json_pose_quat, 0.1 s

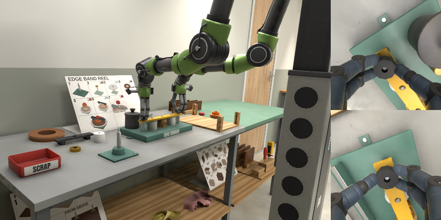R 557 -142 107, -2 0 -100, -97 26 2, 20, tips 0 -19 144, 12 18 146, -12 18 146. L 557 117 108, -1 0 -100, 80 -60 -1, 20, tips 0 19 144, 12 -17 145, -12 -19 146. Base. Camera -314 972 380, 64 -74 -19, -75 -66 5
{"right": {"position": [0.557, -0.142, 0.107], "rotation": [0.008, 0.610, -0.792, -0.005], "gripper": 0.020, "thumb": [0.000, -0.019, 0.144], "index": [0.012, 0.018, 0.146], "middle": [-0.012, 0.018, 0.146]}, "left": {"position": [0.557, 0.117, 0.108], "rotation": [0.005, -0.895, -0.447, 0.006], "gripper": 0.020, "thumb": [0.000, 0.019, 0.144], "index": [0.012, -0.017, 0.145], "middle": [-0.012, -0.019, 0.146]}, "base": [0.000, 0.000, 0.000]}

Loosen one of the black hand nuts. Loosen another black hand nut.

{"right": {"position": [0.557, -0.142, 0.108], "rotation": [-0.001, 0.649, -0.761, 0.001], "gripper": 0.005, "thumb": [0.000, 0.011, 0.128], "index": [0.012, -0.006, 0.135], "middle": [-0.012, -0.005, 0.135]}, "left": {"position": [0.556, 0.117, 0.109], "rotation": [0.000, -0.871, -0.490, 0.001], "gripper": 0.005, "thumb": [0.000, -0.011, 0.128], "index": [0.012, 0.005, 0.136], "middle": [-0.012, 0.007, 0.135]}, "base": [0.000, 0.000, -0.001]}
